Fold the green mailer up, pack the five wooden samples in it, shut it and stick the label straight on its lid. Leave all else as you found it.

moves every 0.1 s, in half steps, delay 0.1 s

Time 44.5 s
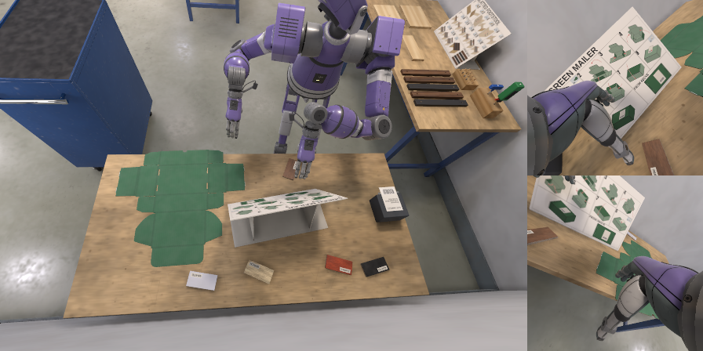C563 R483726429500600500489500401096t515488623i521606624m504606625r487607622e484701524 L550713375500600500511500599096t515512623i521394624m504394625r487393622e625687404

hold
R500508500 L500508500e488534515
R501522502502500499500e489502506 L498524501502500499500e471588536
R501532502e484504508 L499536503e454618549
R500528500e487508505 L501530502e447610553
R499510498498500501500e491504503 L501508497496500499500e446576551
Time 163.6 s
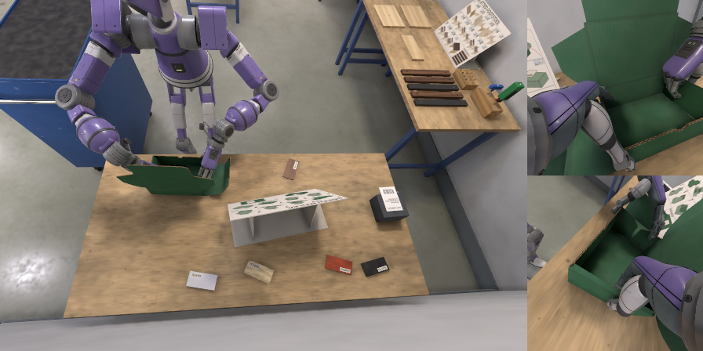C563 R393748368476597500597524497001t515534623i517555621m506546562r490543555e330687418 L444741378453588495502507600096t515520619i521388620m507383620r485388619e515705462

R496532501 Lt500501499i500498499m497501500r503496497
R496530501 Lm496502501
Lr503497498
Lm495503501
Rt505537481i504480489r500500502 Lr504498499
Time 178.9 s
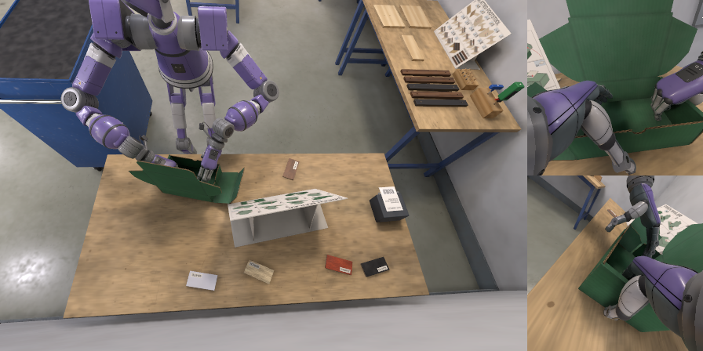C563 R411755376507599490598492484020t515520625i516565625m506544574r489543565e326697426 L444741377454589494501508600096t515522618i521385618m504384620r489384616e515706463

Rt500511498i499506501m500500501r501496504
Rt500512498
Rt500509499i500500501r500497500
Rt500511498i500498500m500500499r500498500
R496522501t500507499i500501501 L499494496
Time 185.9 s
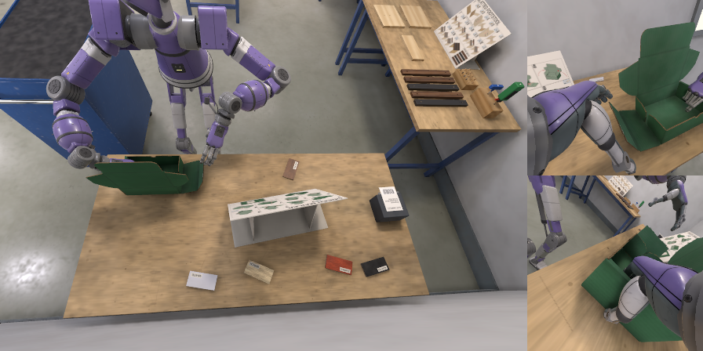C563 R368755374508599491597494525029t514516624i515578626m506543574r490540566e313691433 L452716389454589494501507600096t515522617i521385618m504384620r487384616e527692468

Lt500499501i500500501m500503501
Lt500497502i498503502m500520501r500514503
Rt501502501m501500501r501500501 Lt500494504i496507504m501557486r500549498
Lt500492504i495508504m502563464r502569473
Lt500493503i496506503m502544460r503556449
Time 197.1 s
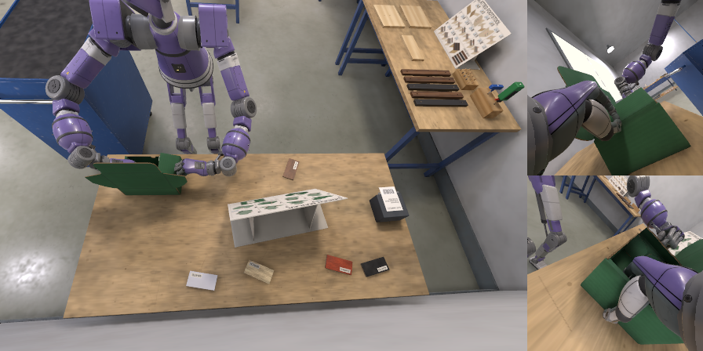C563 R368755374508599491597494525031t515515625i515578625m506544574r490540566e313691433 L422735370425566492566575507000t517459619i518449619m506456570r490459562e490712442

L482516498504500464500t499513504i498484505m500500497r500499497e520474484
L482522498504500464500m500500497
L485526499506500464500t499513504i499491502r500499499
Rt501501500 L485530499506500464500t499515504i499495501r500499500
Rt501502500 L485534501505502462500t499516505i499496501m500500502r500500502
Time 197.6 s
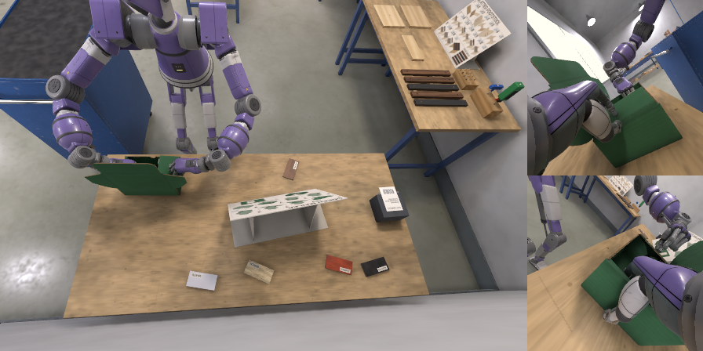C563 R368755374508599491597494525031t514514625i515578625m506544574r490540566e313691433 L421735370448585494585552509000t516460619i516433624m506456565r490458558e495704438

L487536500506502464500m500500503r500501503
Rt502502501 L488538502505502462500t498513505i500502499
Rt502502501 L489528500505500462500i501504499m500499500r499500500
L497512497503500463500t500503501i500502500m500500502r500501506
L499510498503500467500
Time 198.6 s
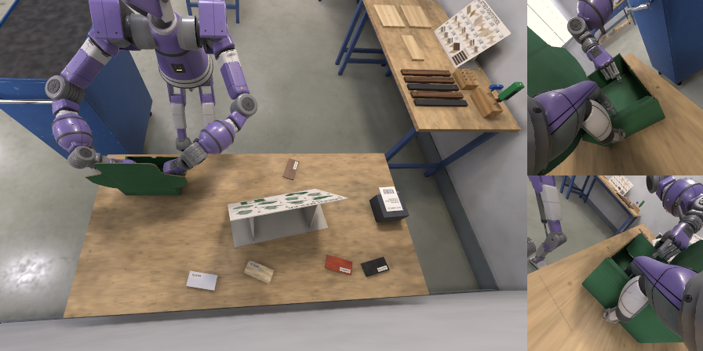C563 R368755374508599491597494525030t515515625i515578625m506544574r490540566e313691433 L420742370497600500599503510018t515476624i515430626m506457571r490460566e490694427

L499504498499500498500t500497500i500503500m500500503
Rm500499501 L497506492500502489500t500495500i500502499
L493508488502506482500
L496510489503504478500t500496500
L500510494503502478500t500501500i500501500
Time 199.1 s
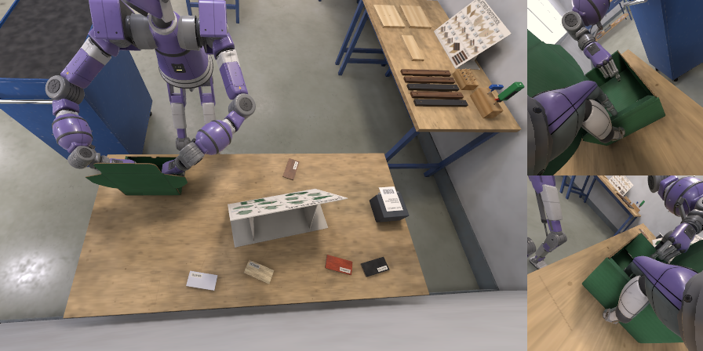C563 R368755374508599491597494525030t515515624i515578625m506544574r490540566e313691433 L420743369504600500600496508014t515472624i515430625m506457574r490460566e487692425

L503512497503500478500t500494498i501507499m500500499r500500499e481480483
Rm499500500 L503512497501500480500m500500498r500500498
L501514497501500485500
L504516499500500489500r500499498
L504516499502500493500m500500499
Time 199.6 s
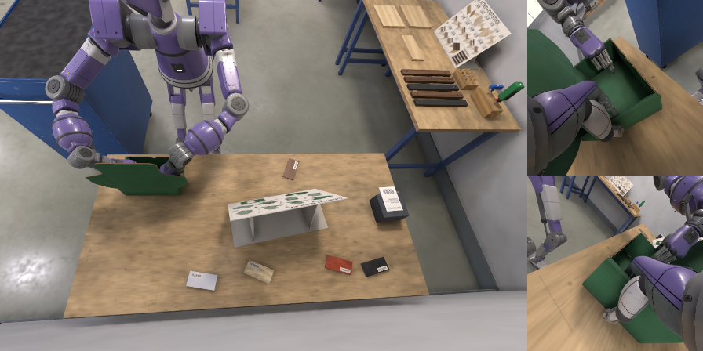C563 R368755374508599491597494525031t515515624i515578625m506544575r490540566e313690433 L420744368521598501597479507009t515468623i516433625m506457572r490460565e482688421

Rt501503501m500499500 L504518499t500497500
L504520499
Rm501499500 L506520498
Rt501503500
hold
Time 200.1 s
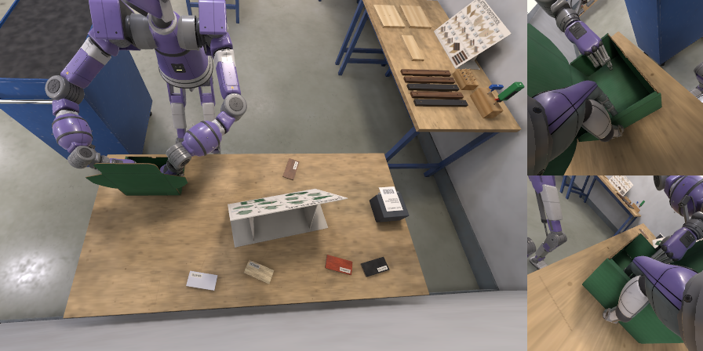C563 R368755374508599491597494525030t515515625i515578625m506544575r490540566e313690433 L420746368524597502597476507008t515468624i516434624m506457571r490459563e480688420

Rm500499499 Lt501495498i500504499
Lt501494498i500505499m500500499r500500499
Rt501504500 L504512499t501493498i501506499
L504520499t501492498i501507499
L506528500t501491498i501508499m500500499r500500499
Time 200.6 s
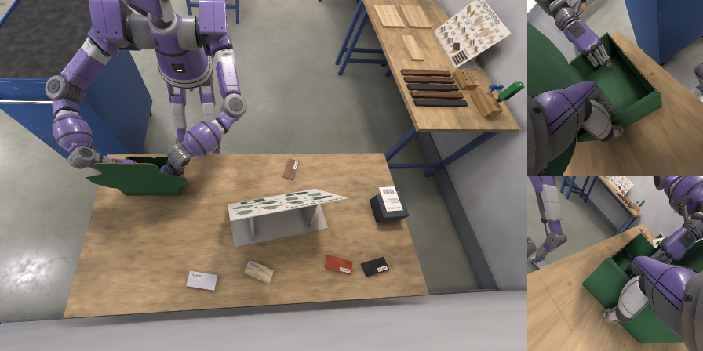C563 R368755374508599491597495525030t515515624i515578625m506544575r490540566e313690433 L420747368524597501597476507007t516468623i516435624m506457570r490459562e480688420

L506528500t501489497
L506528500t501487496i500507498
L506526500t502484495i501509498r500501500
L506524500t502482495m500500499
Lt502481494i501508498
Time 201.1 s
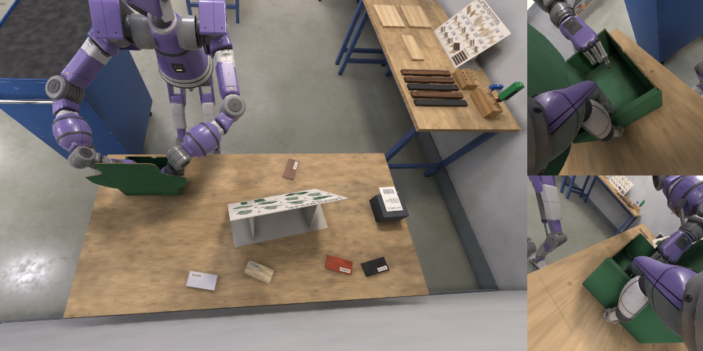C563 R368755374508599491597495525031t515515624i515578625m506544574r490540566e313690432 L420750368525597501597475506005t515468624i516440623m506457569r490458560e479689421

Rt500505500 Lt502480493i501507498r500501501
Lt502481494i502511496
hold
Lt502479493i502513496m500500499r500501501
Lt502478492i502513495
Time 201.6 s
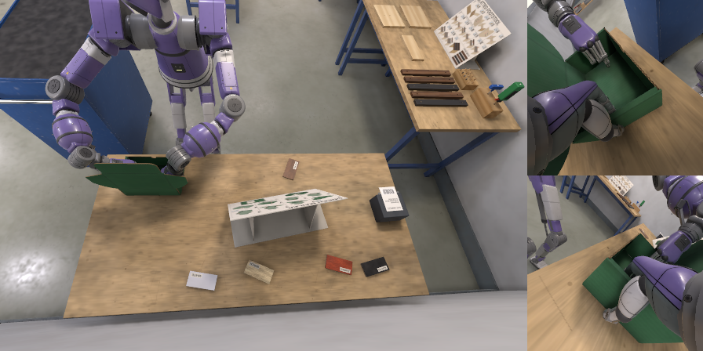C563 R368755374508599491597495525031t515515624i515578625m506544574r490540566e313691432 L420750368525597501597475506004t516468624i517443623m506457568r490458559e479689421

Lt502477491r500501500
Rm500499500 Lt503476490i502514494
hold
L506514500t503474490i502515494m500499499r500501500
Rt500506500 L506508500t503473489i502516493m500499498r500501499
L506506500t503472488i502517492
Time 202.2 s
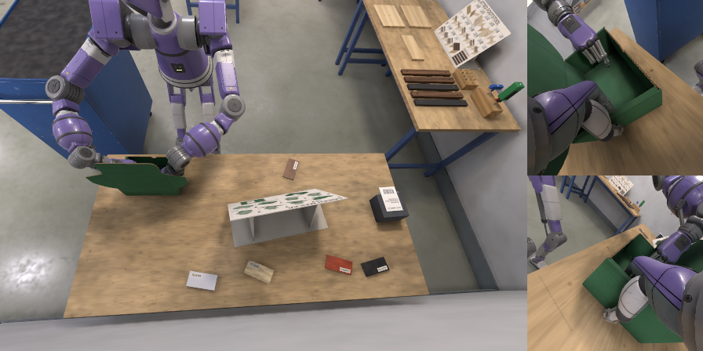C563 R368755374508599491597494525031t515515624i515578625m506544574r490540566e313691432 L420750368525597501596475506003t516468623i518444623m506456567r490457559e479689421

Lt503473489m500500498r500500498
L506504500t503475491i503515494m500500498
L504498501t503477492i503513495m500500498
Rm501498500 L506488498500498513500t502480493i502511496
Rr500500499 L507476495499498526500t501482494i500510496
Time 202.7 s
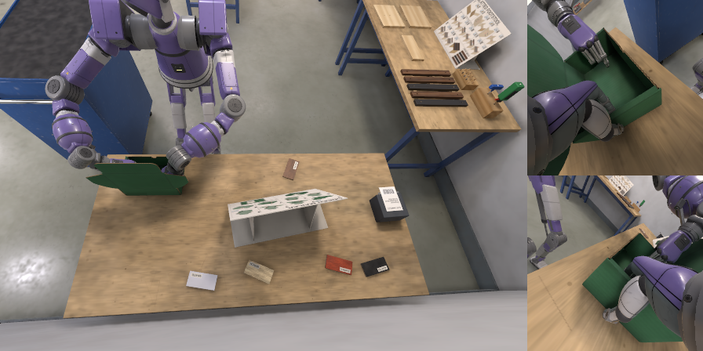C563 R368755374508599491597495525031t515515625i515578625m506544574r490540567e313690432 L420750369526597502596474506003t516467624i518443623m506455564r490456558e479689421

L509476495497498533500t500483494i500507497m500500499r500501499
Rt499507499 L511480494496496536500t500484495i500503499r500501499
Ri501499500m500498500r500499500 L512482493498496537500t499485495i500498501
L514484493498496537500i499497501r500501499
Rt500502500i501498500 L514484493497496537500t499482495
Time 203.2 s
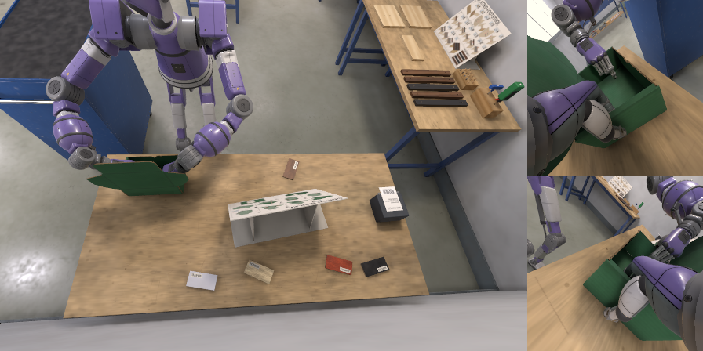C563 R369755373510599492596493525028t515519624i514579625m506545575r490541566e314691432 L420746369502600501600497505012t517476625i517444623m506453565r490454559e487693425

Ri502497500m500497500 L517488494497496537500t499478494i500505498m500501499r500501499
Rt500501500i502497500 L517492494497494537500t500470491i502513495e527524528
Rt501500500i502497500 L515496495497494537500t502465488i504522491m500502499r500501499
Rt501499500m500496500r501498501 L512496493497496527500t503462486i505523489m500502499
Li503518492m500502499
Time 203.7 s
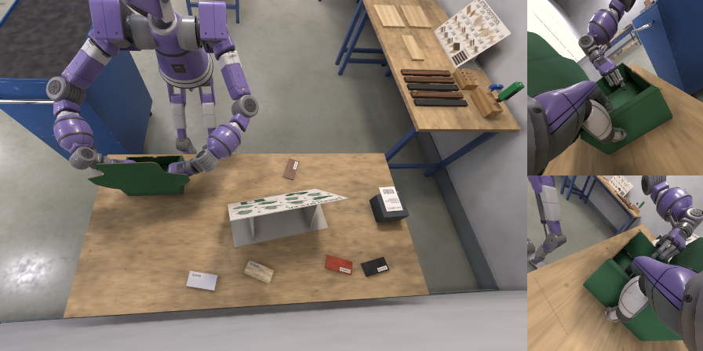C563 R369755373509599491597494525028t514519624i515578625m506545574r490541566e314691432 L420744369474596498596526506015t516477625i517444623m506450568r489455558e492699431

Rt501499501 Lt502465488i502510495m500502499r500501498
Rt502498501 Lt502467489i502508496
Ri501498501r500498501 Lt502471491i501506497
Rt501497501m500497501
Ri500499501 L506496498500496513500t504460483i503520490r500500501
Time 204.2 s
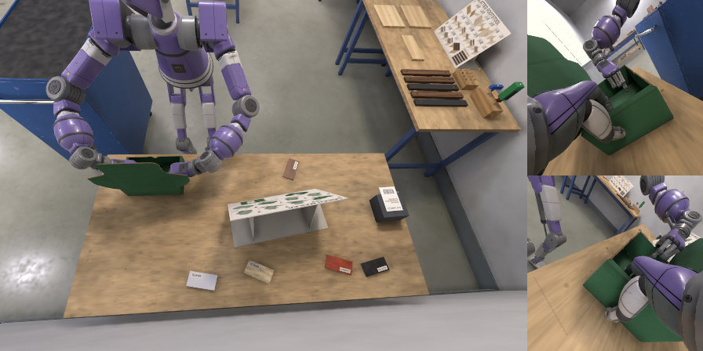C563 R370755373509599491597494525027t514518624i516577625m506544574r490540566e314691432 L421744369470595497595530506013t516475625i517445622m506447570r490457556e492700432

Rt502497501 L507494502499494522500t506453477i506526484
Rt502496501 L509494501499494526500t506451475i506528483
L509494501499494526500t506450474r500500499
Ri500501500 L508494499499496522500t507450475
Rt502495501 L506496498
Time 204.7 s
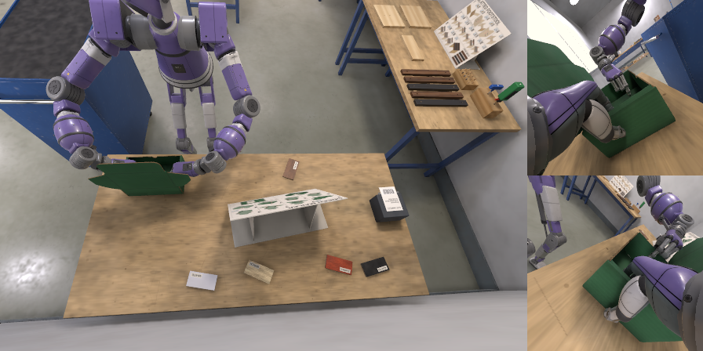C563 R370755374509599491596494526027t514518624i516576626m506544575r490540566e314691432 L421744370459591496591541508013t516475625i517447622m506446573r490457556e493704436

Rt503495501
Ri499502499 L505498496
Rm501497500
Rt503494500 L505500496
hold
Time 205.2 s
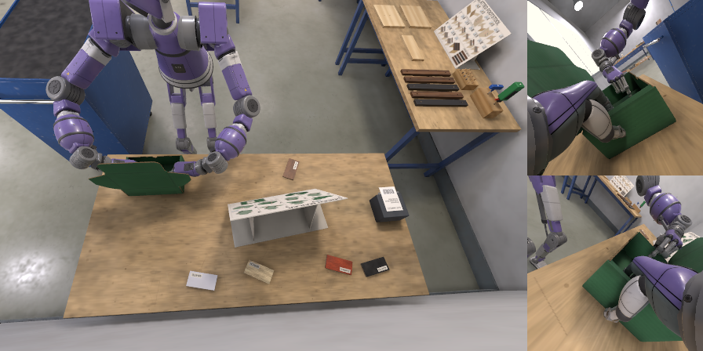C563 R370755374508599491596494526028t514517624i515578625m506543575r490540566e314691432 L421744370457590496590544508013t516475625i517447622m506446573r490457555e493704437

hold
Rt503493501m500498500 L505500496501496508500
Rt504493501
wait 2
L504500501499494515500t508449474i506526484
L503502503499492520500
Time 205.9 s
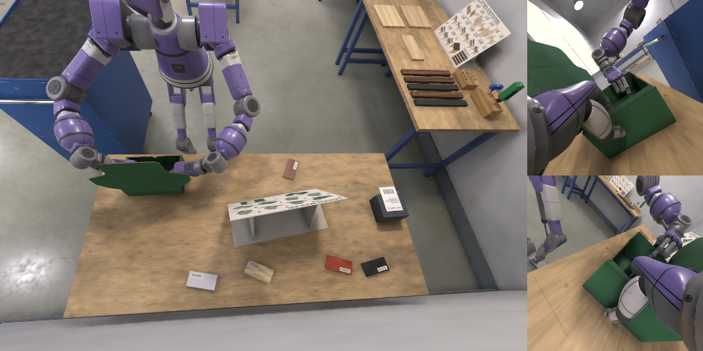C563 R370755374508599491596494526029t515517624i515578625m506543574r490540566e314691432 L421744370457590496590543508013t516475625i517447622m506446573r490457555e493704437

Rm500499501 L503504503500494519500
Rt504493501 L503506501499496515500
L501510502
L500512500502498510500
Rt504492501 L500516500
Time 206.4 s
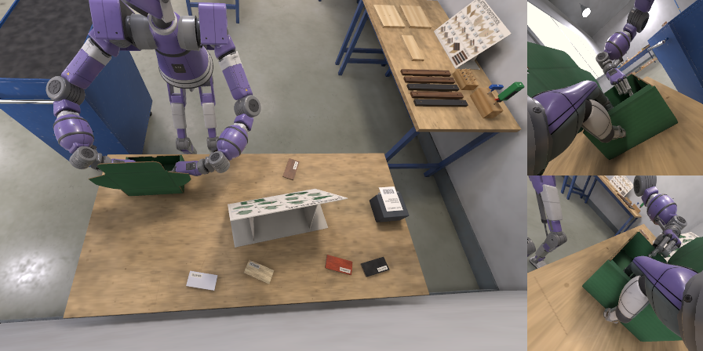C563 R370755374508599491596494526029t515517624i515578625m506543574r490540566e314691432 L421744370451587493586549510014t516475625i517447623m505445575r490457555e494707439

L501518502
L501520502
Rt505493501 L500522500t505450475i506528482
Ri500500501 L500520500
Rm500499501 L500516500
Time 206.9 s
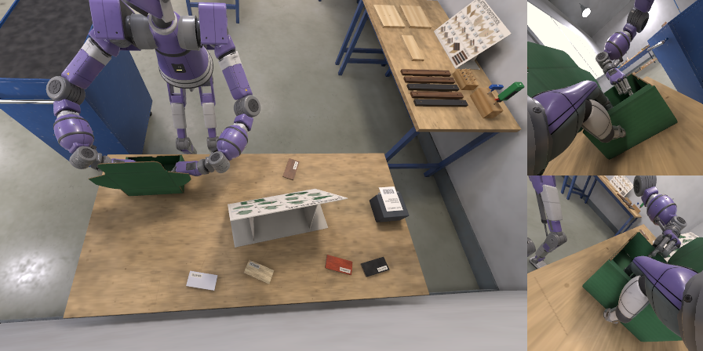C563 R370755374508599491596494526030t515516624i515578625m506543574r490540566e314691432 L421744370451587493586549510014t516475625i517447623m505444574r490457555e494707439

L500514500
L500510500
hold
Rr501499501 L500508500
Rm500499500
Rt505493501
Ri500500499
hold
Rm500499500r500498500
Rt505493501 L501506502501498502500
L503504501502498495500
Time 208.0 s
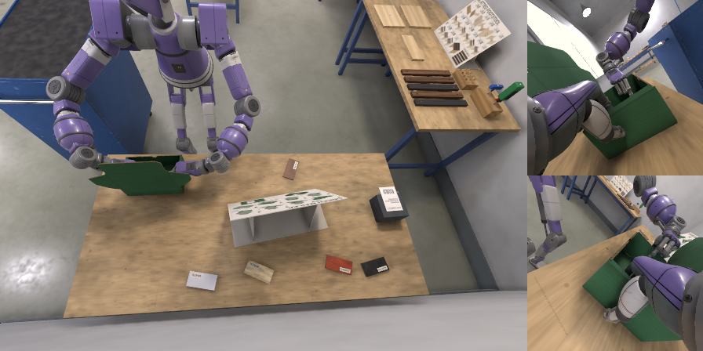C563 R370755374509599491596494526029t515516624i515578625m506544575r490541567e314691432 L421744370452587494587549510014t515474625i517447623m505444574r490457555e494707439

Rt506493501r500498500 L505502502503498490500
Ri501500501 L505502502503496490500
Rr500498500 L507500502503496490500
L509498501502498489500e516482496
Rt505493501
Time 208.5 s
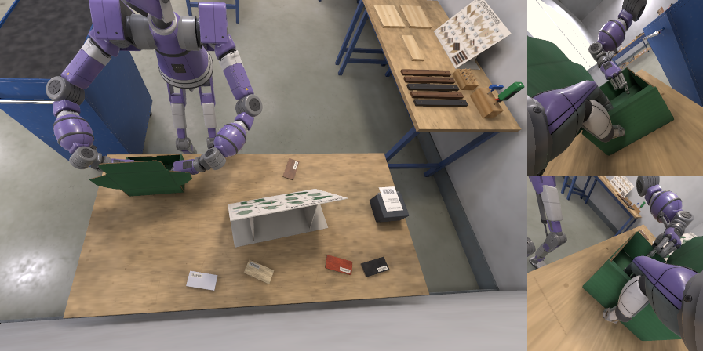C563 R370755373509599491596494526030t515516625i515578625m506544575r490541567e314691432 L422744371465594495593535512011t515472625i517447622m506446572r490457555e496704437

Rm500499499 Lt505453476i506529481
Rr500497499
L509498497
Rt504493500r500497498
hold
Rm500499499 Lt503464485i504523487m500503497
Rt504494500 L510498498499496509500t501487497i502508497m500501499
Rr501497498 L511498500498494513500t500501500i500499500m500500501
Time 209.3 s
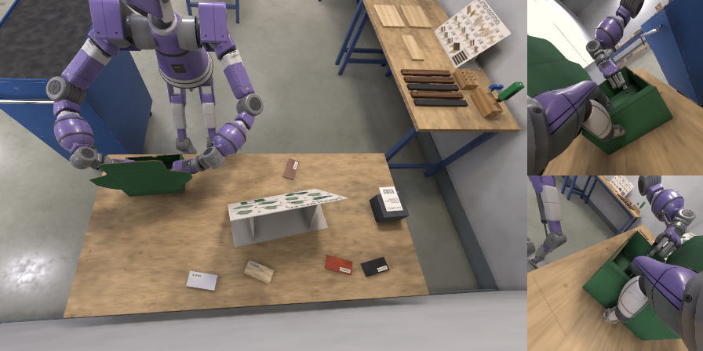C563 R370755373509599491596494526030t516515625i515578625m506544575r490541567e314691432 L422744372467594496594533512011t516472625i517447623m505446572r490457555e497702436

L509498501498494513500t500501500m500500499
Ri500501500r501497498 L507502502498494513500t500502500i499500499m500501499
Rt504493501 Lt500503500i500502499
Rt504493501 L506504500499498504500i500503498
Rm501500499
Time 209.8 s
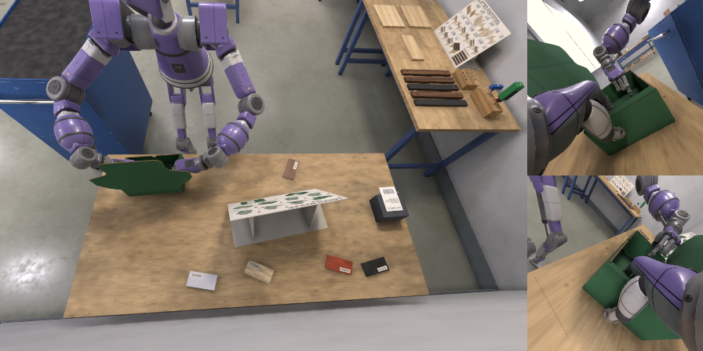C563 R370755374508599491596494526029t515516624i515578625m506543574r490540566e314691432 L422743372459591493590541515018t515475625i516439625m505445573r490457555e498704440

Li501506498m500502499
Rt504493501 Li501507498
Li501508497
Rm499500501 Lt500493499i499497500m501512501r501503511
L504502499499498504500t500491498i499500500m501511502r501503510
L504502499500498506500t501479494i501513496m501508500r500501506
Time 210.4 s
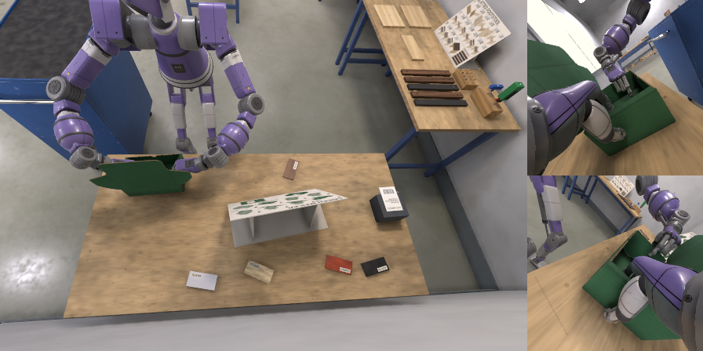C563 R370755374508599491596495526029t515516624i515578625m507543573r490540566e314691432 L422743372458591493589542515017t515475625i516438624m506448573r490458558e498705440

Rt505493501 L504508501501498508500t503464486i505531487m500502497r500499498
Ri499500500 L502510499500500506500t505458479i508540478m500500497r500500497
L499508498499500504500t505467483i507534480m500500497r500500497
L497512499t504469484m500500497r500500497
L497518499t504472486i506531483m500500497
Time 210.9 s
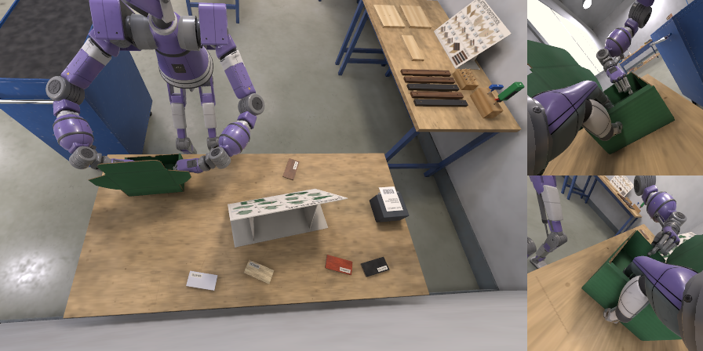C563 R369755374508599491596494526029t515516624i514578625m506543574r490540566e313691432 L423743372454589492587546515000t516462622i517441624m506454571r490459562e498706442

Ri501500500 L497524499t503475489i505529485m500500497r500499497
L497528499t503480491i505527487m500500497
Rr500499500 L496532499i504523490m500500497r500499497
L496532499t502484494i503520492
Lt502486495i504519493r500499498
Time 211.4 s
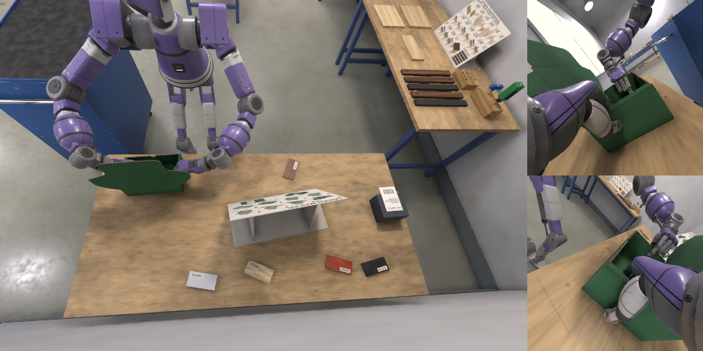C563 R369755374508599491596494526030t515516624i515578625m506543574r490539566e314691432 L423744372453588491587548515000t516460621i516441624m506453566r490458557e497707442

Rt506494501 Li503518493m500501498
Rr500499500 Lt501488496i502518493
Rr500500499 Lt501487495
Rr500501500 L494528500503500497500t502483493i504523490
L494522502504500492500t504472485i507533481r500500501
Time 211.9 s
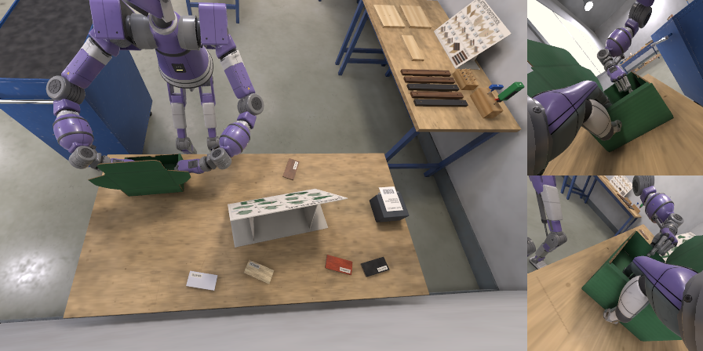C563 R369755374509599491596494526030t515516624i515578625m506543574r490540566e314691432 L423744372453588491587548515000t516459621i516440624m506453565r490457555e497707442

L493516505504500488500t504470484i507534480
Rr500499500 L493510505505500485500
L495506504505500485500i507534480
L494504502504502488500
L494504502503502490500t505471483m500501499r500500499
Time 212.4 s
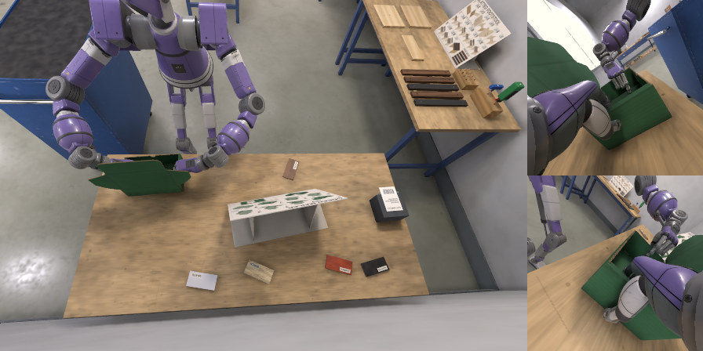C563 R369755374509599491597494525029t515516624i515578625m506543574r490540566e313691432 L423744372462592493591538516000t515458621i516441624m507453564r490457556e499704440

Rr500499501 L496504501502502493500
Rt506493500 L496504501502500495500
hold
hold
hold
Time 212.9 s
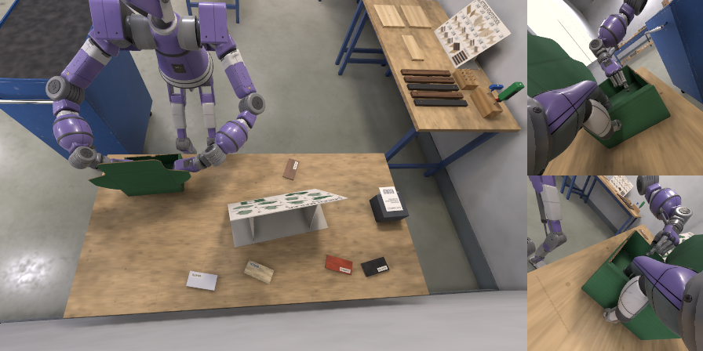C563 R369755373509599491596494526030t515516624i515578625m506543574r490540566e313691432 L423744373468594494593533517000t516459621i516442624m507454563r490457555e499703439

Rt505494501 L496506501501500491500
L497508503503500484500
L497512503503500484500
L497516503504500488500
L497522503503500490500
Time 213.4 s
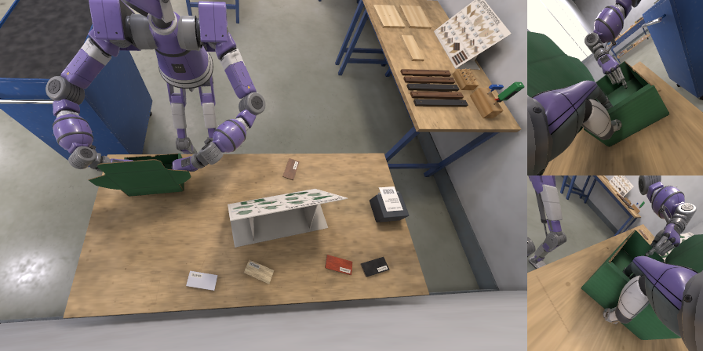C563 R369755373509599491596494526030t515516624i515578625m506543574r490540566e313691432 L423744373476597495595525517000t516459621i516442624m507454561r490457555e499701437

L497528503504500492500
L499534503
L499538503e496504499
Rt505495501r501499500
hold
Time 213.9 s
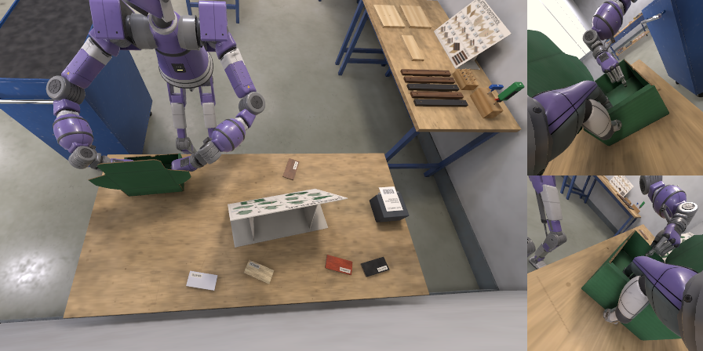C563 R369755374509599491596494526030t515516624i515578625m506543574r490540566e314691432 L423744373478597494596523518000t516459621i516442624m507454561r490457555e499699436

hold
hold
Rt506496502
hold
hold
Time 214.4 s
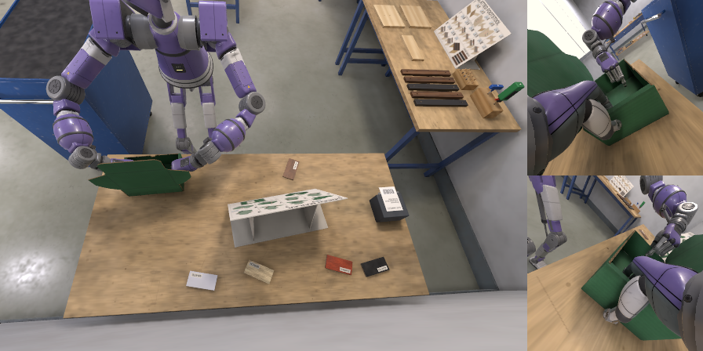C563 R369755374509599491596494526030t515516625i515578625m506543574r490540567e314691432 L423744373478597494596522518000t516459621i516442624m507454561r490457555e499699436

Lt503477489i505526487m500501501
Rr500499499 Lt501492497i502510497m500500501
Rt506496500 Lt500501500i500499500
Lt500501500i500499500
Rt506495500
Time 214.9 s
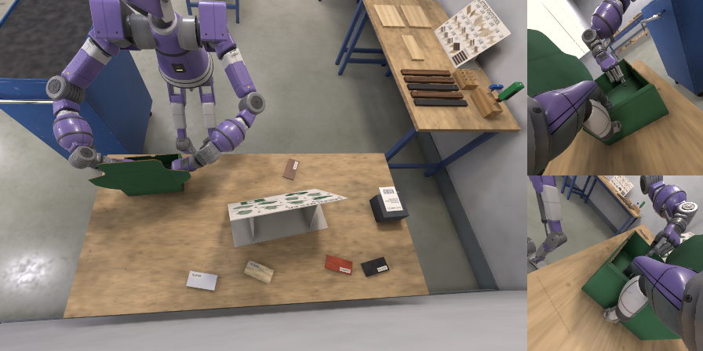C563 R369755374508599491596494526030t515516625i515578625m506543574r490540567e313691432 L423745373478597494596522517000t515461621i516440624m507453561r490457555e499699436

Rr500499499 Lm500500501
Lt500501500i499500500m500501502r500500501
hold
Lt500504502i499499500m499503514r500503510
Rr499499500 Lt501498501i501504499m500503512r500502508
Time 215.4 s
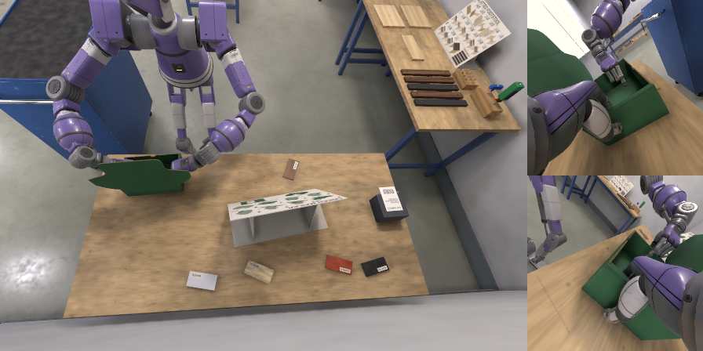C563 R369755374509599491596494526030t515516624i515578625m506543574r490540566e313691432 L423745373478597494596522517002t515463622i516440624m507454560r490457557e499699436

Lt501492498i501509497m500501508r500501503
Lt501490497i502511497m500498502r500500497
Rt506496501 Lt499508502i499498501m499498511r500500503
Lt499511503i499496502m499499513
R496514501r501500500 L497526503t499512503m499498514r500500504
